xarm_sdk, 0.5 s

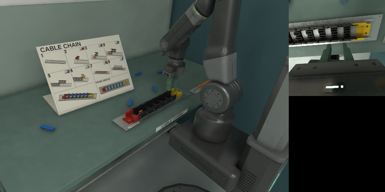R 337 -47 94, 0 1 -100, 10 -100 -1, 30. Base. Camera -262 686 593, 63 -59 -52, -65 -76 8
arm.set_servo_cartesian([337.3, -46.7, 94.2, -179.4, -0.1, 5.5])
arm.set_gripper_position(231)
base.move(0.0, 0.0, 0.0)

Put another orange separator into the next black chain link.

arm.set_servo_cartesian([341.9, -194.8, 89.2, -179.9, 0.0, 5.9])
base.move(-0.2, 0.1, 0.0)
